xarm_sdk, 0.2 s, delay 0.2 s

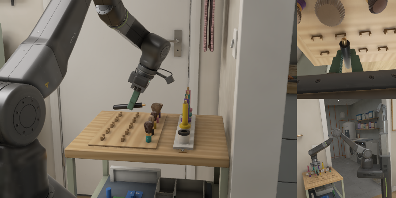R 591 296 72, -26 30 -92, -75 -66 0, 16. Base. Camera -149 -686 416, 62 74 -25, 77 -64 0
arm.set_servo_cartesian([590.9, 295.7, 71.6, -179.8, 23.5, -48.8])
arm.set_gripper_position(126)
base.move(0.0, 0.0, 0.0)

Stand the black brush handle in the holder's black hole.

arm.set_servo_cartesian([592.2, 253.1, 121.9, -179.8, 5.4, -48.4])
arm.set_gripper_position(3)
